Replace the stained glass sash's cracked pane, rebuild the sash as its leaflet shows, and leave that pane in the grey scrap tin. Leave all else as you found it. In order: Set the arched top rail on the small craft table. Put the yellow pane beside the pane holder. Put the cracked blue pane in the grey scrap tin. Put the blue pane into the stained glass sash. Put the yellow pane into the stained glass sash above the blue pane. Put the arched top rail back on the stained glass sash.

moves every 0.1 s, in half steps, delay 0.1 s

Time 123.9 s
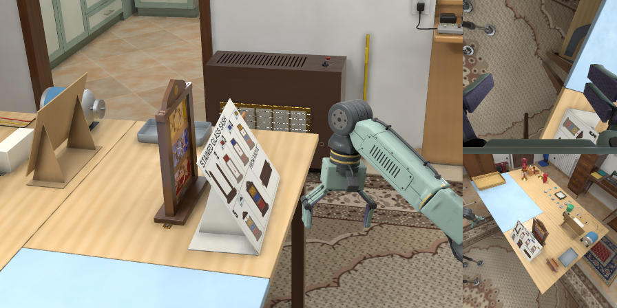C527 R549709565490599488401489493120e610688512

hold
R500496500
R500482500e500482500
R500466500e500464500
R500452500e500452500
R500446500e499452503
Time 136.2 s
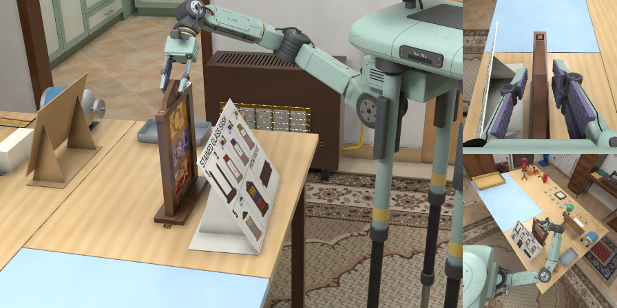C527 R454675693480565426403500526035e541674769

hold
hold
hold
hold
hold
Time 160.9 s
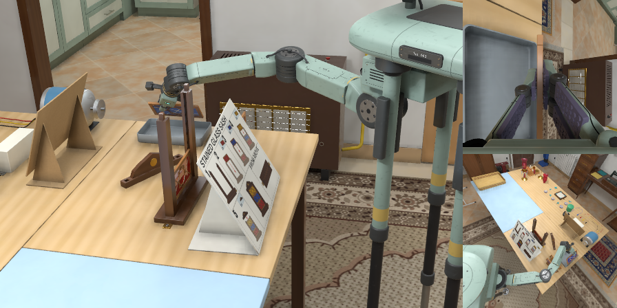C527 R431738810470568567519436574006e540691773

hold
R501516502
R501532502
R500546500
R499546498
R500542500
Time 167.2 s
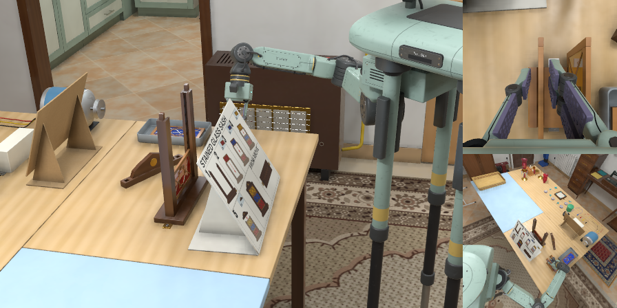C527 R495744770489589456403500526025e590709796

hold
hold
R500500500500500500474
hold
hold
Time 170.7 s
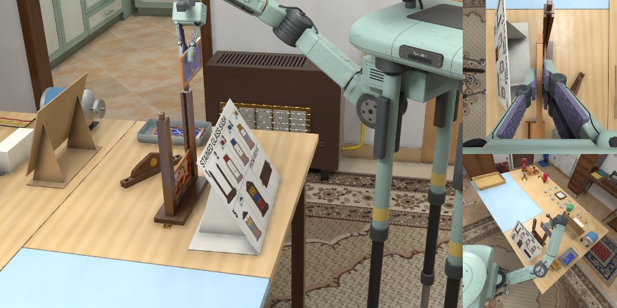C527 R462658705489589456403501525006e541655756

R451500406
R462514423
R471526445
R483534473
R493536488
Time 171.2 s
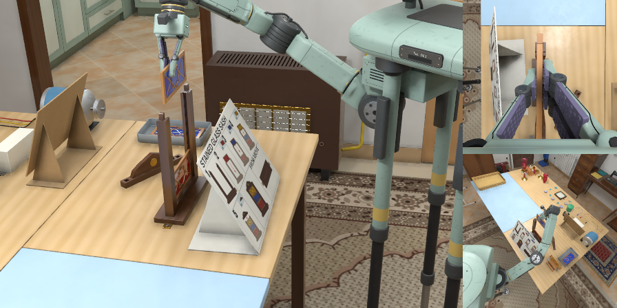C527 R451661685489589456403500526006e530654739

R498524497
R500508500
hold
hold
R498500501
R500504500
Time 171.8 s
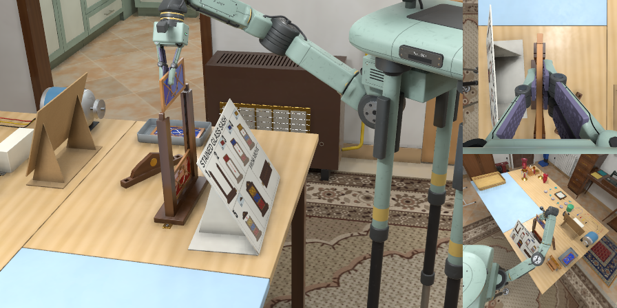C527 R451665684488589456403500526006e530657741

R501510502
R501512502
R501512502501498497500
R502512499
R500512500
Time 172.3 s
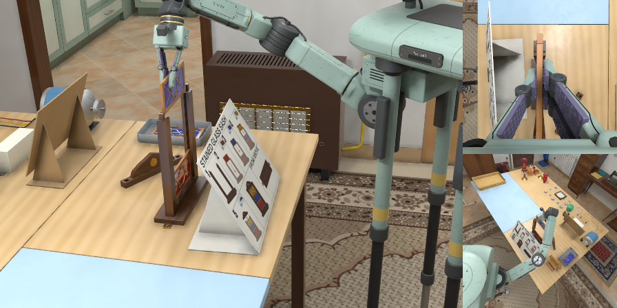C527 R451668684490589456403501525006e530658742

R500510500
R500510500
R500510500
R500510500
R501508502
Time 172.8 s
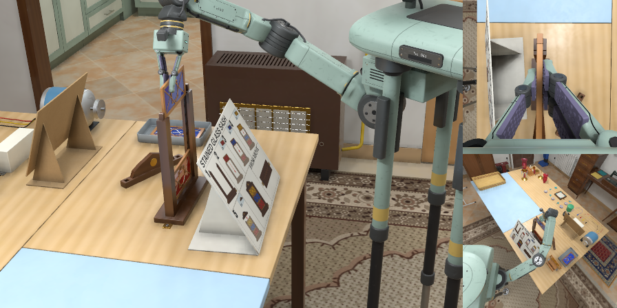C527 R451671684490589456403501525006e529660744

hold
hold
hold
R500516500
R500536500
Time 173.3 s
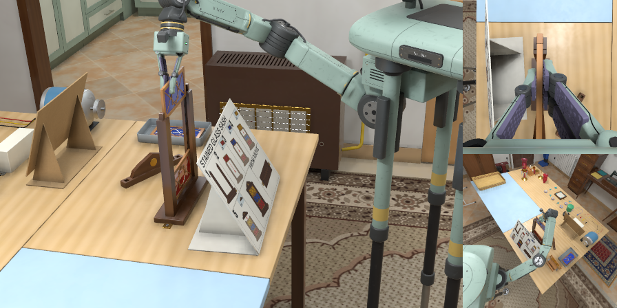C527 R451672684490589456403501525006e530660745

R500556500
R500566500
R501574502
R501578502
R500578500
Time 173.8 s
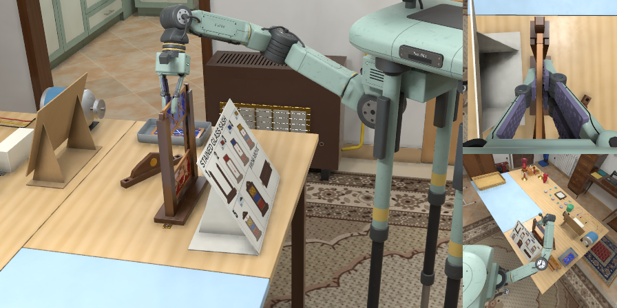C527 R451689684490589456403501525006e530667752

R500578500
R500572500
R501568502
R501554502
R500542500
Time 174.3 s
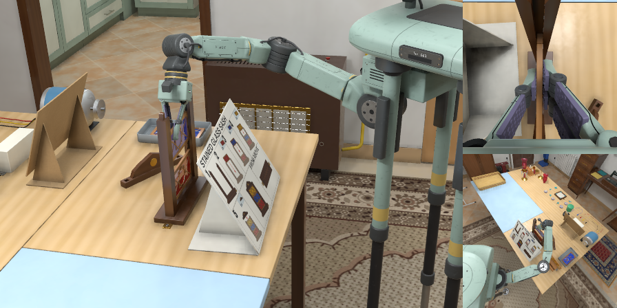C527 R451708684490589456403501525006e530677758

R500532500
R501528502
R500516500
R500504500500500500519
hold
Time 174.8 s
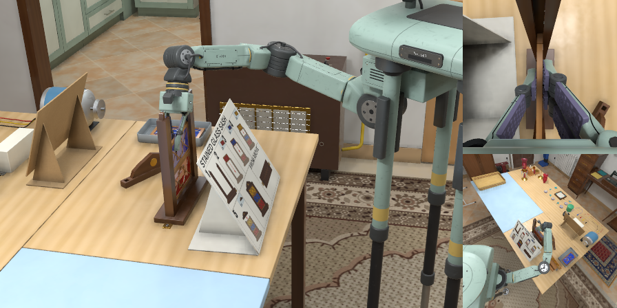C527 R451715684490589456403501525006e530681760

hold
hold
R500500500
hold
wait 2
R500478500
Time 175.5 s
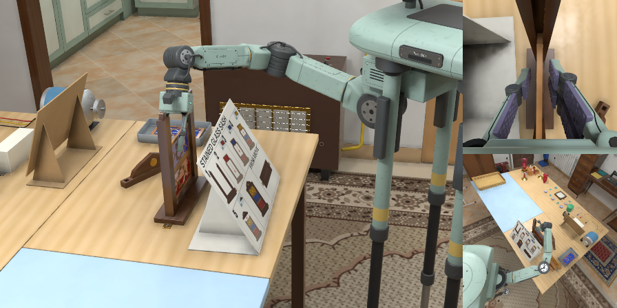C527 R451715684490589456403501525025e530682760

R500454500
R500424500
R500408500
R499394498
R501390497
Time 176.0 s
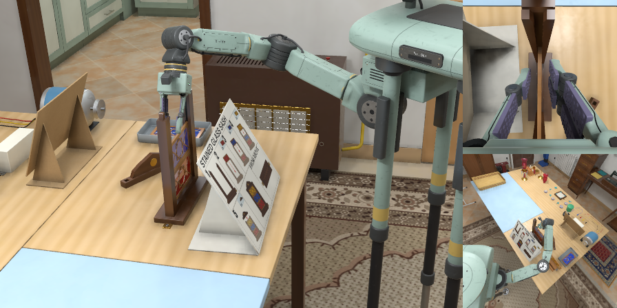C527 R451698684490589456403501525025e530675757

R502392499
R501394502498500501500
R502398508
R505412520497500502500
R512436539496500500500
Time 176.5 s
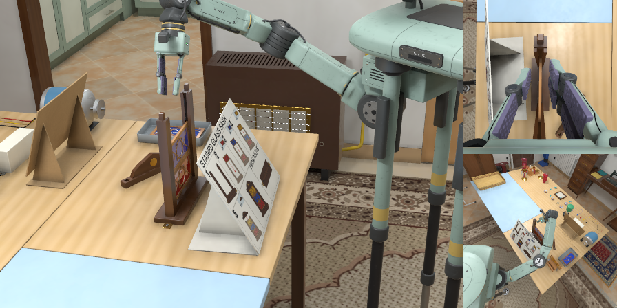C527 R452670685489589455403501525025e530661746

R517456558494500501500
R524482577494502501500
R531502592494500501500
R531520601492500502500
R531530601492500502500
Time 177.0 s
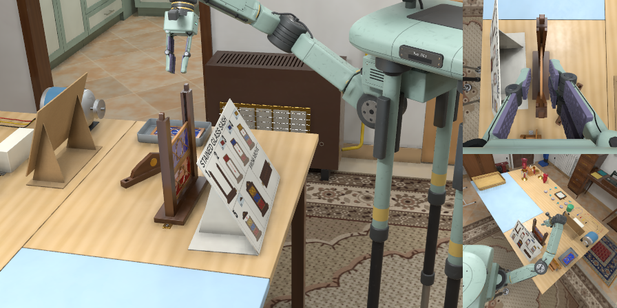C527 R458663704488586450403500525025e536659754

R531542596492500502500
R530550592491500501500
R528560588491500501500
R526566585493500500500e549550557
R526572580494500501500
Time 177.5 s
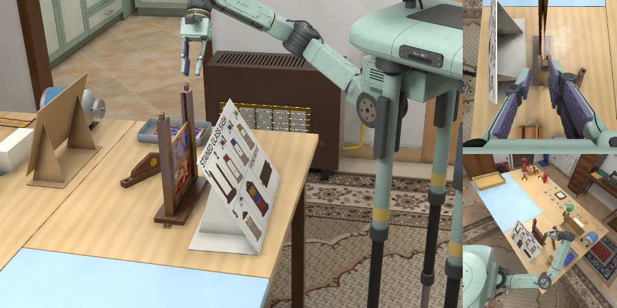C527 R465676728485581444403500526025e549671775

R524574574494498501500
R523576572494500501500
R522578574494500501500
R523578575494500501500
R523576572494500501500
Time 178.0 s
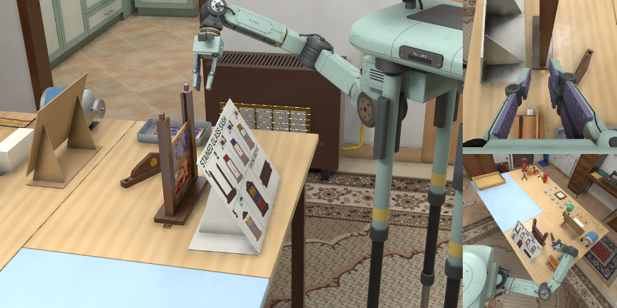C527 R472696748484577439403500526025e562687787

R524576574492500502500
R524578574492500502500
R524578574494500501500
R522578571494500501500
R519580561496500500500
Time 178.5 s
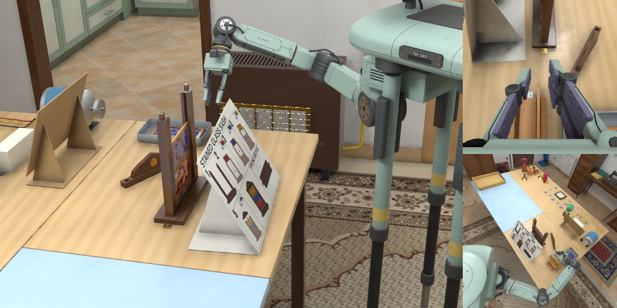C527 R478716768482573434403499526025e572702792

R515578547496500500500
R509562525
R505544511
R501522502
R500508500
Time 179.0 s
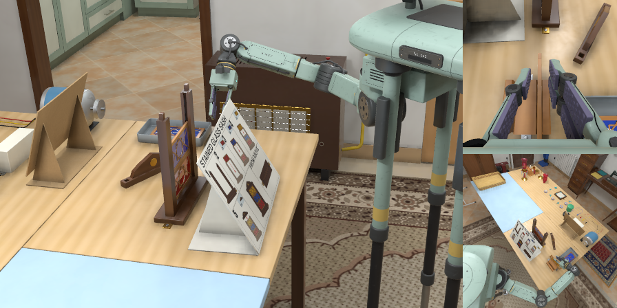C527 R481732776481571432403500526025e576712793

hold
hold
R500516500
R500532500
R500544500
R500546500
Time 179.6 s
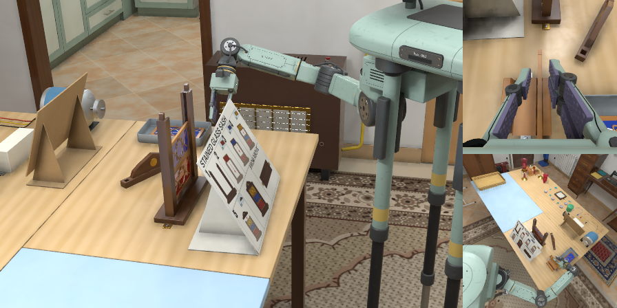C527 R481736776482571432403500526025e576714793

R500542500
R500530500
R500516500
hold
hold
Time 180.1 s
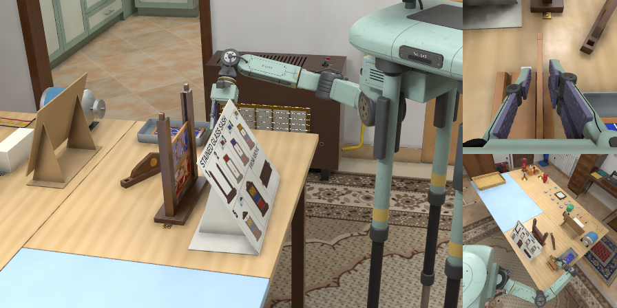C527 R481745776482571432403500526025e577719792

R500500500500500500474
hold
hold
hold
hold
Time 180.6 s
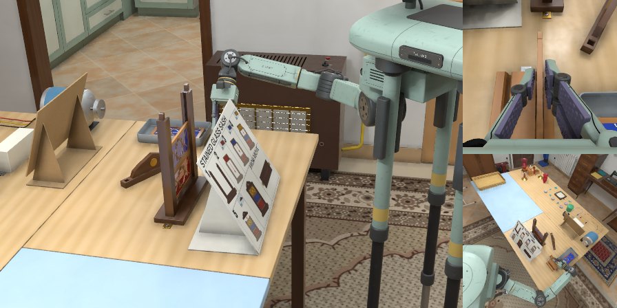C527 R481745776482571432403500526010e577719792

hold
hold
hold
hold
hold
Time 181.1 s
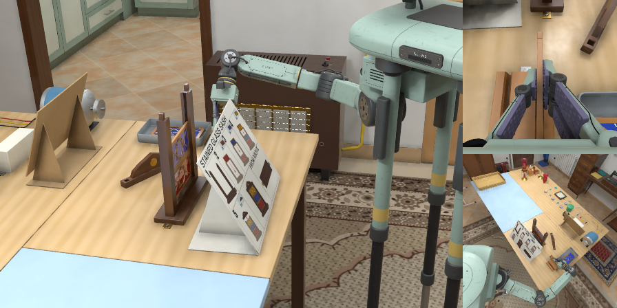C527 R481745776482571432403500526006e577719792

R500476500
R499450498
R499422494
R499406487
R496396470
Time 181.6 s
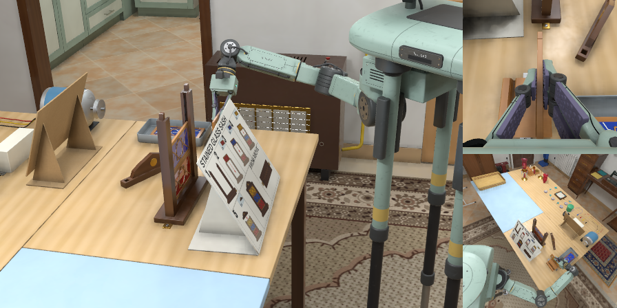C527 R480734775481571432403500526006e576714792

R494400452
R491410435
R488418423
R486422417
R487422414
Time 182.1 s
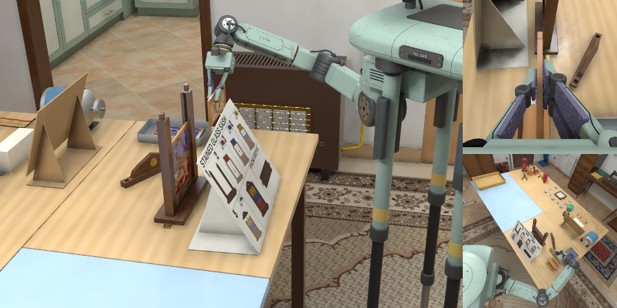C527 R478709760482571432403500526006e572703792

R488424416
R489426417e471450487
R488426416
R486426417
R487426414
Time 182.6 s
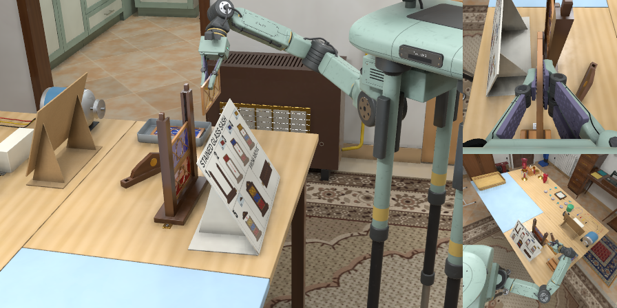C527 R475689737482571432403500526006e566691789

R486426417
R486426417
R484426416
R479430417
R473434414
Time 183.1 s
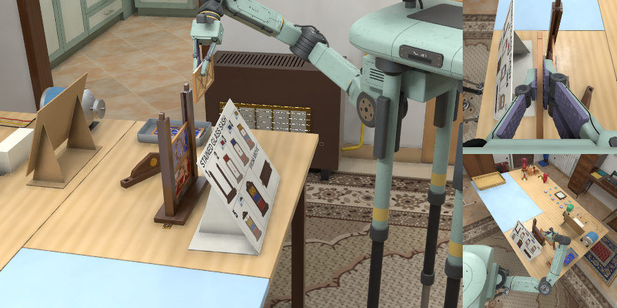C527 R471670715482571432403500526006e555677781

R462440411
R451452413
R442466421
R439484434
R447506453
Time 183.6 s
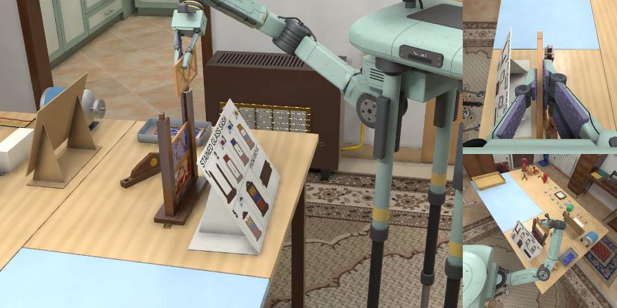C527 R459658693482571432403500525006e541665764

R461526467
R476536484
R490538495500500500500
R496524500
hold
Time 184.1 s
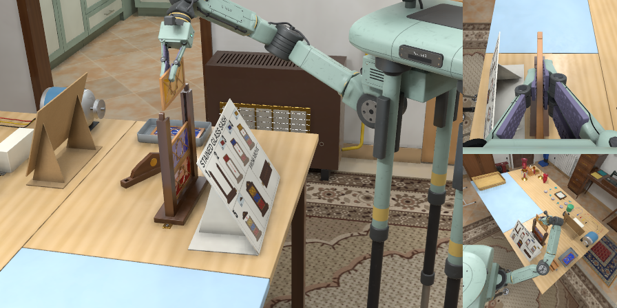C527 R452665686482571432403500526006e534667758

hold
hold
R502502499
R503506501
R501510502
R501512502
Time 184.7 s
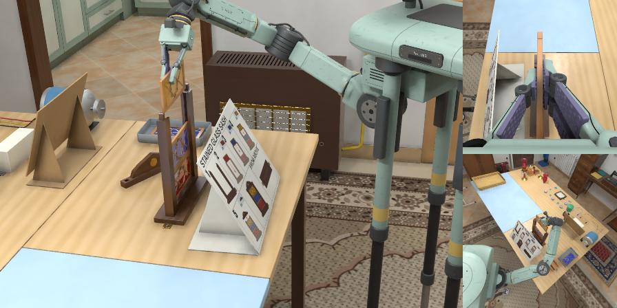C527 R452666687482571432403500526006e534668759

R500512500
R500512500
R500512500
R501512502
R501510502
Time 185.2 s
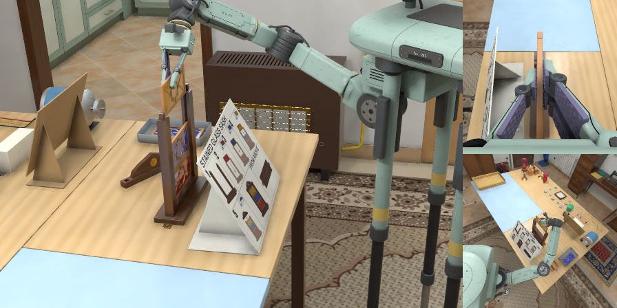C527 R452669687482571432403500526006e535670760

R500510500
R500510500
hold
hold
hold
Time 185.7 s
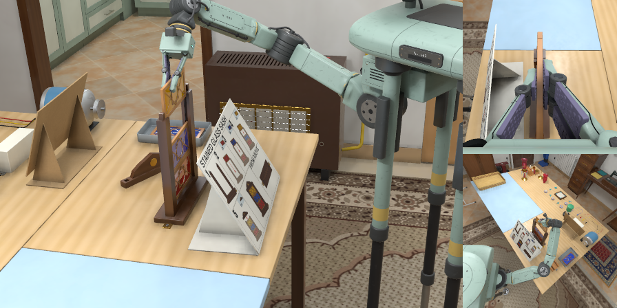C527 R452671687482571432403500526006e535672761

hold
R500502500
R500518500
R500538500
R500556500
R501566502
R501560502
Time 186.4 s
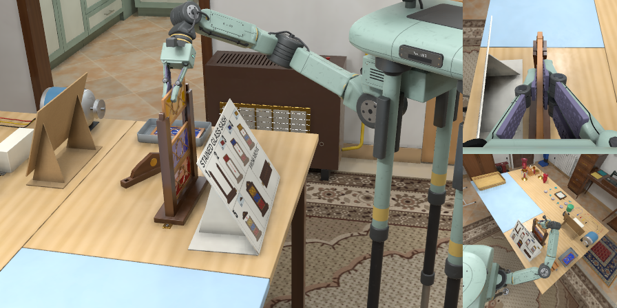C527 R452680687482571432403500526006e535676764

R500550500
R500536500
R501528502
R501516502
R500506500500500500519
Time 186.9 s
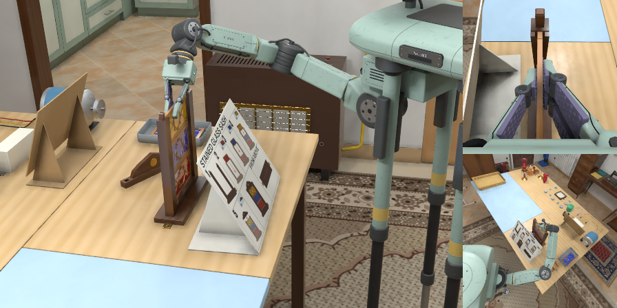C527 R452692687482571432403500526006e537683768

hold
hold
hold
hold
hold
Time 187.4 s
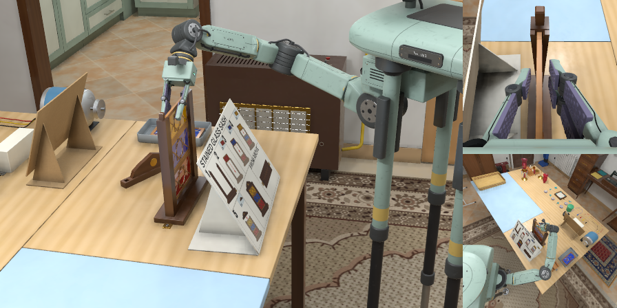C527 R452692687482571432403500526025e537683768

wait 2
R500478500
R500452500
R502424499
R499410503500500500510
R496420509
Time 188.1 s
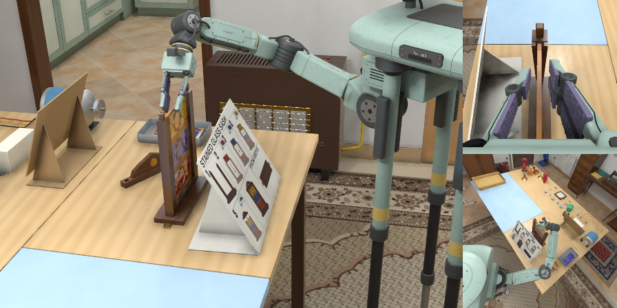C527 R452683687482571432403500526025e536678765

R489444521500504500500
R478470541498508501500
R469494561498512501500
R463524577497516502500
R460548583497520502500
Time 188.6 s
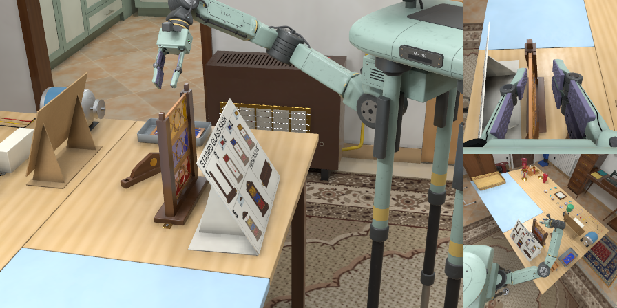C527 R448670695478570432405500530035e536672762

R460568583497520502500
R463576574498520501500
R468584567498520501500e525540536
R470588563498520501500
R472590562498518504500
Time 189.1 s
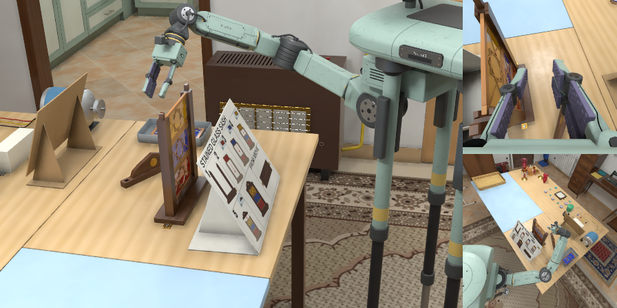C527 R438687715466568435412500547035e540682771

R472592557498518504500
R473596559498518501500
R472596557498518501500
R474598553498518501500
R479602546498518501500
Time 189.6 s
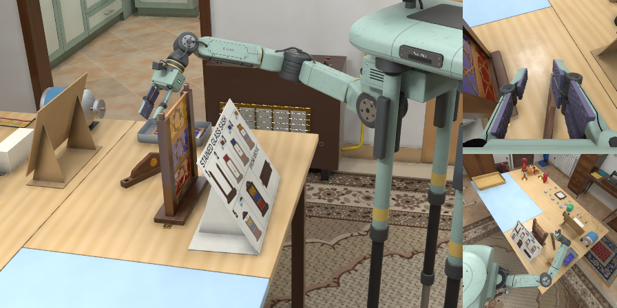C527 R431712731455566440420500560035e545695778

R485600533498516501500
R490596522499512503500
R496574512499508503500
R498550504498506501500
R500524500
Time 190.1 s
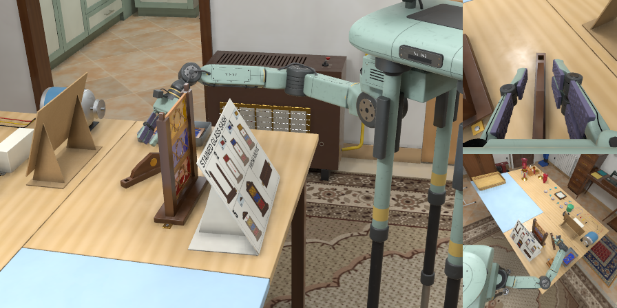C527 R427737739447564445428500569035e549709780

hold
hold
hold
R498516501
R497534499502500499500
